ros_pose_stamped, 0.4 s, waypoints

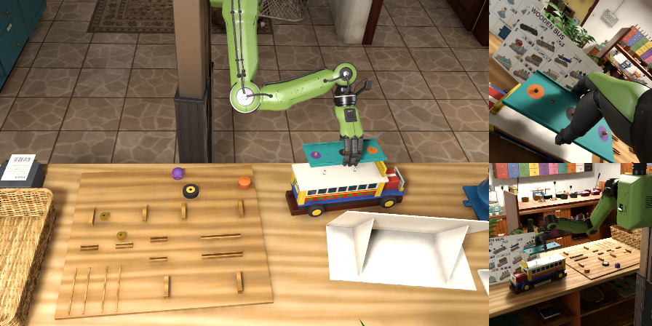R 429 -450 236, 1 -7 -100, 27 -96 7, 87, tips 14 -4 124, 20 98 125, 4 98 125, -12 98 121. Base. Camera 183 -1457 1172, -4 70 -72, 99 10 4
pose: {position: {x: 0.4293, y: -0.4498, z: 0.2358}, orientation: {x: 0.990, y: 0.134, z: -0.002, w: 0.036}}
gripper: {position: 0.0867}
thumb: {thumb_x: 0.0144, thumb_y: -0.0038, thumb_z: 0.1243}
index: {index_x: 0.0204, index_y: 0.0976, index_z: 0.1251}
middle: {middle_x: 0.0039, middle_y: 0.0982, middle_z: 0.1250}
ring: {ring_x: -0.0125, ring_y: 0.0983, ring_z: 0.1215}
base: {forward: 0.0000, left: 0.0000, turn_left: 0.000}

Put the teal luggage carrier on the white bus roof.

pose: {position: {x: 0.4329, y: -0.4474, z: 0.1977}, orientation: {x: 0.990, y: 0.140, z: -0.003, w: 0.014}}
gripper: {position: 0.0718}
thumb: {thumb_x: 0.0137, thumb_y: 0.0213, thumb_z: 0.1254}
index: {index_x: 0.0208, index_y: 0.0832, index_z: 0.1271}
middle: {middle_x: 0.0040, middle_y: 0.0915, middle_z: 0.1253}
ring: {ring_x: -0.0125, ring_y: 0.0945, ring_z: 0.1222}
base: {forward: 0.0001, left: 0.0000, turn_left: 0.000}
